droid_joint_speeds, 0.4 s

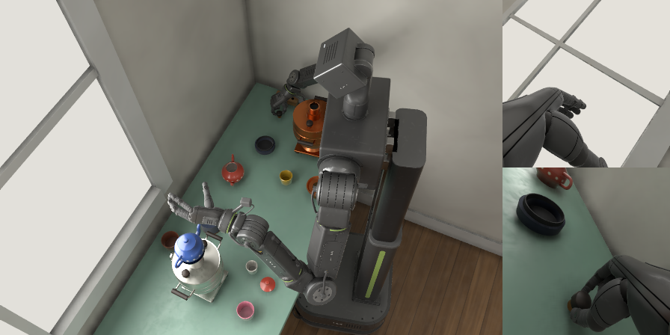R joints 4 49 -31 46 127 -32 -92, 374 -489 29, 0 0 -100, 91 40 0, 12, tips 13 21 104, 13 55 105, 5 37 56, -8 33 51, -18 33 45. L joints 0 29 28 144 46 -46 81, 454 277 639, 68 -73 2, -70 -65 -30, 81, tips 13 10 103, 18 -89 104, 3 -90 105, -11 -90 102, -24 -88 86. Torso joints 923. Base. Camera 62 852 1748, 18 -51 -84, -98 -20 -9

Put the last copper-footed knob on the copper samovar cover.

[0.17, 0.34, -0.35, 0.64, -0.30, 0.01, 0.49, 1.00, 0.000, 0.000, 0.000, 0.000, 0.000, 0.000, 0.000, 0.000, -0.005, 0.000, 0.002, -0.005, -0.001, 0.003, -0.002, 0.01, 0.00, 0.00, -0.01, 0.00, 0.00, 0.00, 0.00, 0.000, 0.000, 0.000, 0.000, 0.000, 0.000, 0.000, 0.000, 0.000, 0.000, 0.000, 0.000, 0.000, 0.000, 0.000, -0.002, 0.000, 0.000, 0.000]
